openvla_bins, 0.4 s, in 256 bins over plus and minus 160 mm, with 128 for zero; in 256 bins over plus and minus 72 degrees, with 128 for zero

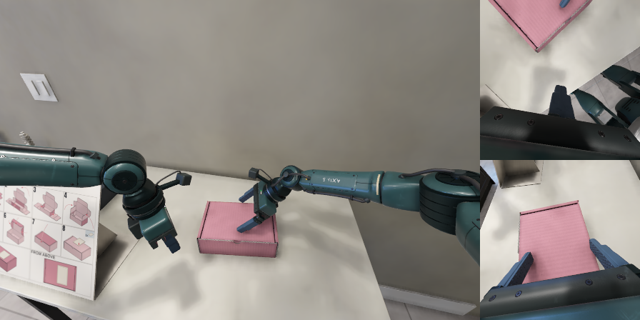R 8 171 629, -68 58 45, 4 -58 82, 110. L -149 192 435, 21 83 52, 52 35 -78, 0. Base. Camera 1360, 0 -84 -55

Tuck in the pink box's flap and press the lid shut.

126 134 130 130 129 126 254 128 128 128 128 128 128 0 128 128 128
